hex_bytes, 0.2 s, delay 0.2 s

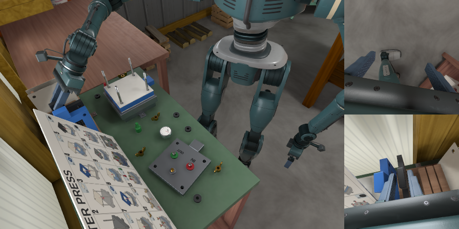R -398 490 492, -58 71 -40, -58 -1 81, 26. L 521 1037 582, 0 100 1, -61 1 -80, 110. Camera 1533, -5 75 65, 100 7 0

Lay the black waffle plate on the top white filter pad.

800800800800800800FFF800800800800800800000
